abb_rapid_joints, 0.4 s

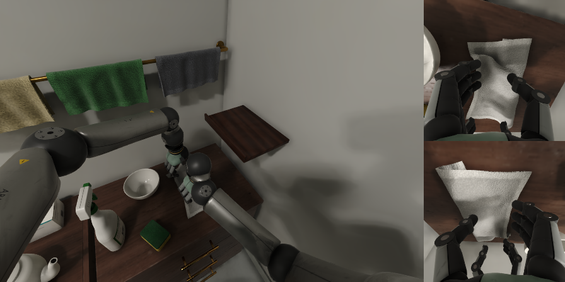R joints 22 1 -43 100 36 -104 -110, 537 -1 77, 25 8 -96, -46 89 -5, 62, tips 0 -40 145, 23 40 147, 0 39 147, -23 39 147. L joints 86 9 -104 62 -68 -5 -99, 664 58 81, 18 -1 -98, 45 -89 9, 48, tips 0 33 145, 23 -32 147, 0 -32 147, -23 -32 147. Torso joints 773. Base. Head -8 42. Camera 139 -11 706, 73 -10 -67, -14 -99 0
T_ROB_R: MoveAbsJ [21.6,0.7,-42.6,100.2,36.5,-104.2,-110.0], vmax, fine, tool0;
T_ROB_R: g_MoveTo 62.1;
T_ROB_R: Set_thumb [0.0,-40.5,145.1];
T_ROB_R: Set_index [23.0,39.5,147.2];
T_ROB_R: Set_middle [0.0,39.4,146.9];
T_ROB_R: Set_ring [-23.0,39.5,147.0];
T_ROB_L: MoveAbsJ [86.4,9.3,-104.1,61.8,-68.4,-4.7,-99.0], vmax, fine, tool0;
T_ROB_L: g_MoveTo 47.6;
T_ROB_L: Set_thumb [0.0,33.3,145.1];
T_ROB_L: Set_index [23.0,-32.1,146.8];
T_ROB_L: Set_middle [0.0,-32.1,146.9];
T_ROB_L: Set_ring [-23.0,-32.0,147.0];
Set_torso [772.7];
Set_base [0.0,0.0,0.0];
Set_head [-8.0,41.9];

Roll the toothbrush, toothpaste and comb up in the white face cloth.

T_ROB_R: MoveAbsJ [21.6,1.2,-39.6,99.8,35.1,-105.0,-112.4], vmax, fine, tool0;
T_ROB_R: g_MoveTo 79.9;
T_ROB_R: Set_thumb [0.0,-49.9,145.0];
T_ROB_R: Set_index [23.0,47.9,147.1];
T_ROB_R: Set_middle [0.0,47.8,146.8];
T_ROB_R: Set_ring [-23.0,47.9,146.9];
T_ROB_L: MoveAbsJ [86.0,5.5,-104.2,57.3,-69.0,-3.6,-98.8], vmax, fine, tool0;
T_ROB_L: g_MoveTo 79.4;
T_ROB_L: Set_thumb [0.0,49.5,145.1];
T_ROB_L: Set_index [23.0,-47.8,146.8];
T_ROB_L: Set_middle [0.0,-47.7,146.9];
T_ROB_L: Set_ring [-23.0,-47.6,147.0];
